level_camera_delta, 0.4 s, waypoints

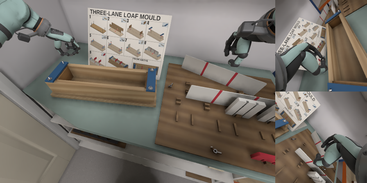R 262 216 302, 0 100 0, 17 0 99, 15, tips 14 20 90, 14 59 91, 5 37 62. L -283 306 465, 1 100 -1, -93 0 -38, 6, tips 15 -25 90, 15 -50 91, 6 -38 52. Base. Head 0 40. Camera 467, 0 76 65, 100 0 0

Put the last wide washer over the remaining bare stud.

R500500500500500500501t500500500m500500500 L428529528501457500494t501496498i501504499m500500500 B500500500 E500500
